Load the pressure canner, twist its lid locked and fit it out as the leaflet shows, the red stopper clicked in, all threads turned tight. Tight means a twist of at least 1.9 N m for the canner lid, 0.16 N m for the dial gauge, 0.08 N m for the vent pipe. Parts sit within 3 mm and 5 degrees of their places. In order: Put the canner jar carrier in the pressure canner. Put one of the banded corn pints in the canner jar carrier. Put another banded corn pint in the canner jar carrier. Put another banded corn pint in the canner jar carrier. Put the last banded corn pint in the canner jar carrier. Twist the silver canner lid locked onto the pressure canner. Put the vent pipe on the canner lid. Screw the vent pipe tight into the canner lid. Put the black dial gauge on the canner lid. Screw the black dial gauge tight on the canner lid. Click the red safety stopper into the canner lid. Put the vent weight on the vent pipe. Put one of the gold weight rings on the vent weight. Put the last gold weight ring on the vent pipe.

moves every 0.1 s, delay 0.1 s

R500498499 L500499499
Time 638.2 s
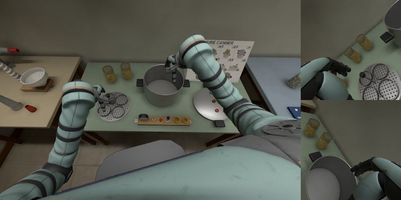C559 R526596346500600500476500597081t513490603i518589604m503590605e586597300 L450610318500600500524500403081t513510603i518411604m503411605e424614248 E486558

hold
L501500501500503500500
L501504503500507501500e480492504
L500508505499511502500e467486506
L496511506497514502500e459479507
L490515506496515502500e451471507
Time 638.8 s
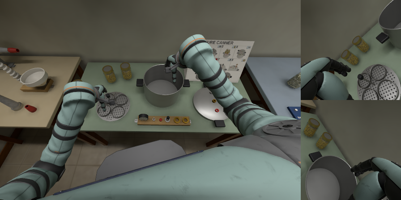C559 R526596346500600500476500597081t513490603i518589604m503590605e586597300 L451612320498600499514499401081t513510603i518411604m503411605e416610250 E486558

L482517505495515502500e445462505
L470516505494513501500e443452502
L457512504494509500500e445444497
R500499498 L446505504495505499500e450438492
L437497504497500498500e457434487
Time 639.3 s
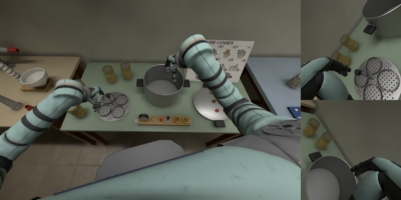C559 R526596346500600500476500597081t513490603i518589604m503590605e586597300 L438622323493599490490489401081t513510603i518411604m503411605e387588252 E486558

L432487504500496498500e465434482
L432478503503493497500e474440478
L435473503505491497500e481447475
L443471501507491498500e489455479
L454472500507492499500e493465479
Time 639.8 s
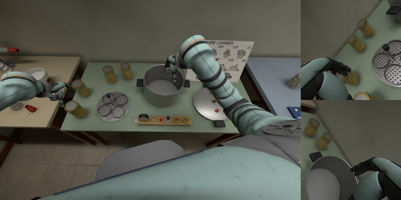C559 R526596345500600500476500597081t513490603i518589604m503590605e586597300 L398613326499600493499493400081t513510603i518411604m503411605e368549239 E486558

L467478499506494499500e497476486
L482487499e499489493
L495494499501499500500
hold
hold
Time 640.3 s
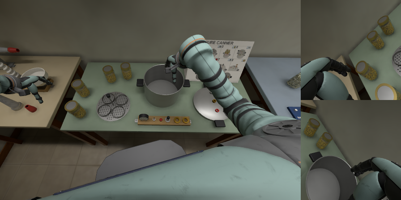C559 R526596346500600500476500597081t513490603i518589604m503590605e586597300 L386605326500600500507500400081t513510603i518411604m503411605e368543234 E486558

hold
hold
L502498499
L502497498
hold
hold
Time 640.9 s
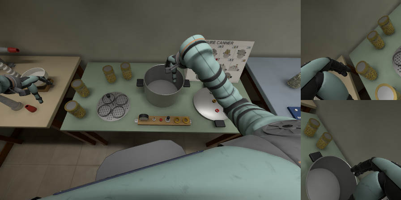C559 R526596345500600500476500597081t513490603i518589604m503590605e586597300 L386605326500600500507500400081t513510603i518411604m503411605e367542234 E486558

hold
R501498499
hold
Re500501505 L501497499e500502500
R501498499e501502508 Le500504500
Re501502510 Le500505500
Re502501512 Le500505499
Re504500514 Le499507499
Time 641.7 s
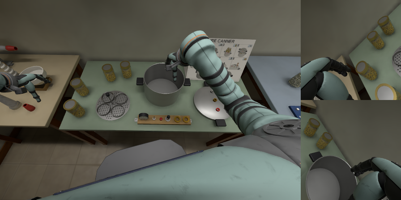C559 R526593345500600500476500597081t513490603i518589604m503590605e587594302 L386602325500600500507500400081t513510603i518411604m503411605e368540233 E486558

Re506498516 Le499508499
R501497499e507496518 Le500508499
Re507495518 L501497499e500509499
Re508494518 Le500510499
Re508493518 Le500510499
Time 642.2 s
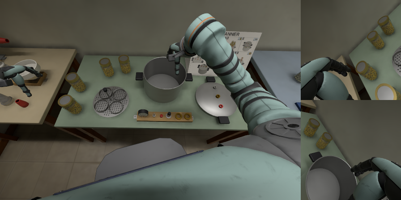C561 R527583342500600500476500597081t513490603i518589604m503590605e591583308 L387592323500600500507500400081t513510603i518411604m503411605e368535229 E486558

Re508492517 Le500511499
Re507492515 Le500512499
Re505493514 L501497499e500511499
Re505494513 Le500512500
Re504494512 Le500513500
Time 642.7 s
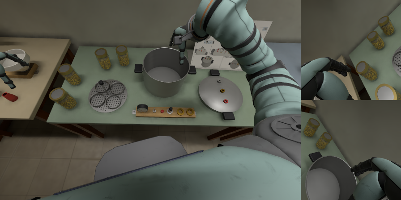C563 R528570337500600500476500597081t513490603i518589604m503590605e596567312 L388579318500600500507500400081t513510603i518411604m503411605e369528224 E486558

Re503495511 Le500512500
Re502496510 L501499499e501513500
R501499499e502497509 Le501513501
Re501498507 Le500512501
Re500499506 Le500511501
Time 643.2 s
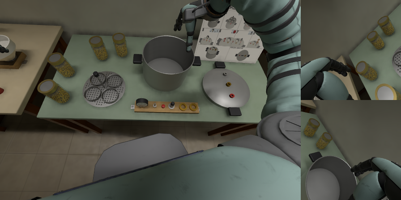C566 R530557332500600500476500597081t513490603i518589604m503590605e600550312 L390566313500600500506500400081t513510603i518411604m503411605e371522218 E486558

R501499499e500500505 L501499499e500509502
Re500501504 Le499507502
hold
Re499503502 L500500499e499505502
L500500499
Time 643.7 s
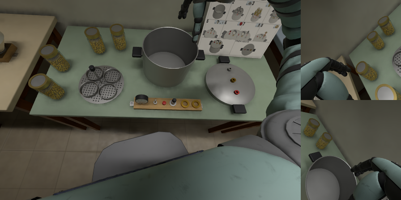C567 R531550329500600500476500597081t513490603i518589604m503590605e601542310 L391560310500600500506500400081t513510603i518411604m503411605e372519215 E486558

hold
hold
hold
hold
R504498501 L505499501500502500500t500498501i500502501m500503500
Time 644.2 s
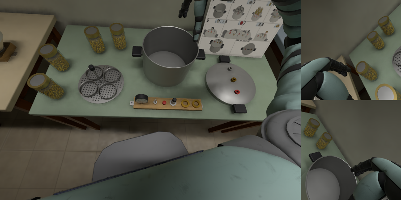C567 R531550328500600500476500597081t513490603i518589604m503590605e601542311 L391559309500600500506500400081t513510603i518411604m503411605e372519215 E486558

R509497505500499500500e507504495 L510501503500504500500t500492501i500508501m500508500
R519501512500497500500e514513489 L521509508500507500500t500489501i500511501m500512500
R530505519500496500500e520523483 L531517513500511500500t500487500i500512500m500512500
R536508524500495500500e517532482 L537522516500514500500t500488500i500511500m500512500
R539508526501495500500e510538484 L538523517501514500500t500488500i500511500m500512500
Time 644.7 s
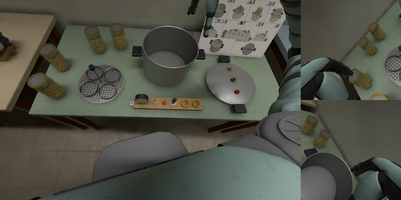C567 R540551335500600500471500596081t513490603i518589604m503590605e607547306 L401565314500600499493499400062t513498605i518424605m504423605e371523221 E486558

R540509525501495500500e503540487 L539524517501515500500i500512500m500512500
R539509524501495499500e498536490 L539524516500515500500t500494500i500504500m500505500
R536509523500495499500e499525491 L538524516500515500500t500496500i500505500m500505500
R532509521500496499500e498518493 L538524517501515500500t500496500
R521509513501497499500 L539524517501514500500t499500500i500501500m500501500
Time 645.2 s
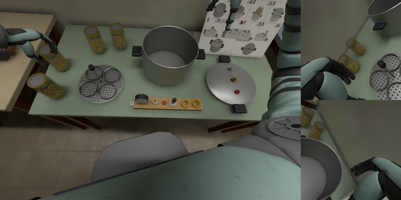C567 R561556349499600499462500592081t513490603i518589604m503590605e610565298 L422578324500600500464500407039t513487605i518435606m504435605e371536239 E486558

R509509505 L538524516500514499500t500489498i500508498m500504499
R503506501 L535523515500514499500t500498500i500501500m500501500
L531521513501512500500t501491499i500506499m500504499
L521517508501508500500t500503501i500497501m500499501
L509512503m500499500
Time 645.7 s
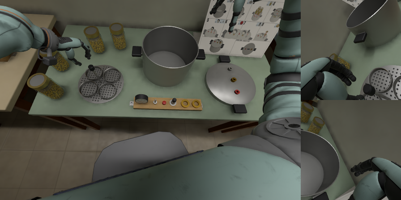C567 R566560351500600500460500592081t513490603i518589604m503590605e609571296 L442592332500600500442500418027t513480604i518441605m504439605e379549257 E486558

L503506500500501500500
L500501498m500499500
hold
hold
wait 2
R499497498 L499499499
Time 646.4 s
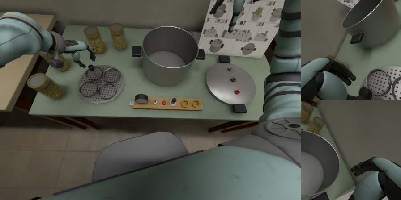C567 R565560351500600500460500592081t513490603i518589604m503590605e609571296 L443595333500600500441500419033t513484605i518438606m504437605e381552259 E486558

L498499499
R499497498
hold
hold
L500498499
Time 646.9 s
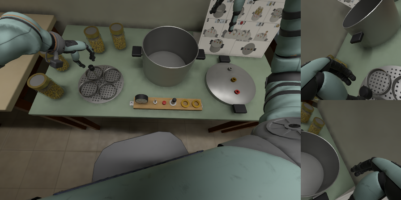C567 R565559351500600500460500592081t513490603i518589604m503590605e609570296 L442595333500600500441500419033t513484605i518438606m504437605e380552259 E486558

L500500499
L499505499501500499500
L499511499
L499517499
L499518499
L500514499
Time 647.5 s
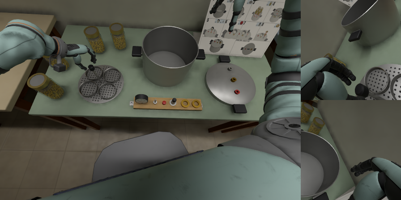C567 R565559351500600500460500592081t513490603i518589604m503590605e609570296 L442600333500600501441501419033t513484605i518438606m504437605e381555258 E486558

L500508499t500493500i500507500m500506500
L500502498500501500500t500487500i500512500m500511500
Lt500487500i500513500m500512500
L500498499t500496499i500503499m500501499
Lt501493497i500505497m500499499
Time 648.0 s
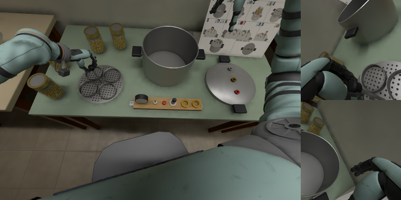C567 R565559351500600500460500592081t513490603i518589604m503590605e609570296 L442604333501600501440501420017t512476605i518445606m504446606e381558257 E486558

Lt502485494i499510496m500500498
Lt502481492i499513495m500504498
L500494499t502483494
L500488499t502483494i499515495m500504499
L500476499
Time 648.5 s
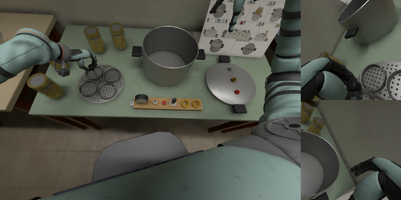C567 R565559351500600500460500592081t513490603i518589604m503590605e609570296 L442604333501600500440501420015t512473604i518445605m503447604e381558257 E486558

L500462499t503483494
L500452499
L500448499
L501447498
L500446499
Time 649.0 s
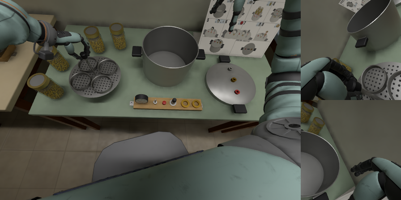C567 R565559351500600500460500592081t513490603i518589604m503590605e609570296 L442584333500600501440501420014t512474604i517445605m503448604e380546259 E486558

L500448499
L500451499
L500459499
L500472499
L500484499
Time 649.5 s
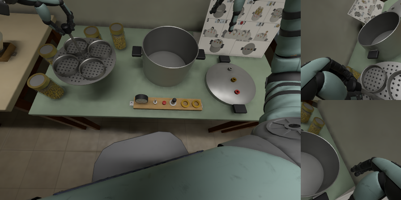C567 R565559351500600500460500592081t513490603i518589604m503590605e609570296 L442558333501600501440501420014t512474604i517445605m503448604e381532261 E486558

hold
L500497498
hold
hold
hold
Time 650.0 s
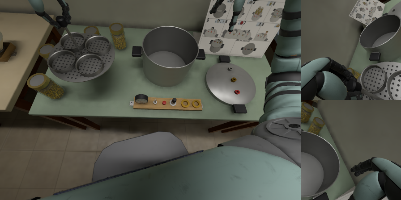C567 R565559351500600500460500592081t513490603i518589604m503590605e609570296 L442554333501600500440501420014t512474604i517445605m503448604e381530261 E486558

B500499499
B499494490
B498486473
B497477457
B495471446
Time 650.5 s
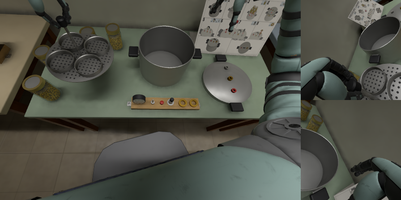C567 R566558351501600500460500592081t513490603i518589604m503590605e611570296 L443554333501600501440501420014t512474604i517445605m503448604e383530261 E486558

R507501500 B494469442
L502497498 B495471445
B497477456
B498485472
hold
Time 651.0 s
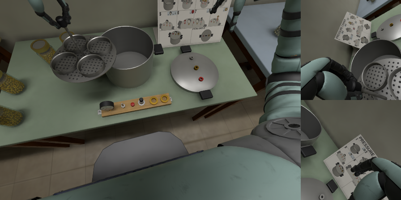C567 R565560351499600500460499592081t513490603i518589604m503590605e607570295 L442554333500600500440500420014t512474604i517445605m503448604e379530260 E486558

hold
hold
hold
hold
hold
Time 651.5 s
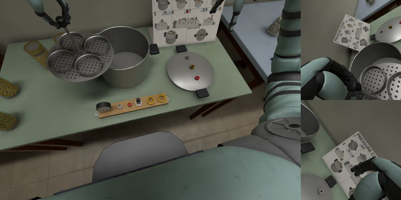C567 R565559351500600500460500592081t513490603i518589604m503590605e610570296 L442554333501600500440501420014t512474604i517445605m503448604e382530261 E486558

hold
Lm500504498
hold
hold
L500492498
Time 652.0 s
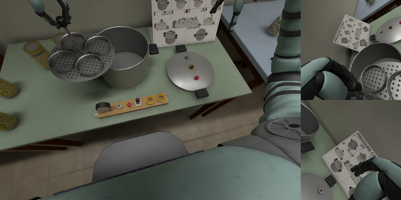C567 R565559351500600500460500592081t513490603i518589604m503590605e609570296 L442554333501600500440501420014t512474604i517445605m503448603e381530261 E486558

L502486500
L511484507500496500500
L521488515500492500500
L529497522500490500500
L534506526501489500500
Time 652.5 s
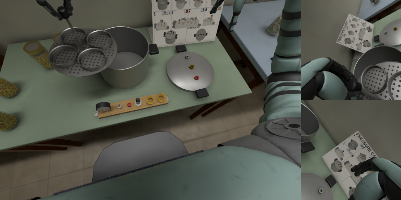C567 R565559351500600500460500592081t513490603i518589604m503590605e609570296 L447549337501600500445500416014t512474604i517445605m503448603e386527266 E486558

L536510528501488500500
L535511527501487500500
L533510525501488500500
L530509522501489500500
L521508515501492500500
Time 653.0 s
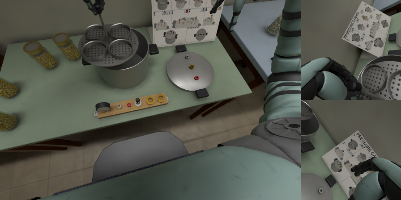C567 R565559351500600500460500592081t513490603i518589604m503590605e609570296 L466555352500600500465500406014t512474604i517445605m503448603e402526281 E486558

L511505508501496500500
L503502502
hold
hold
hold
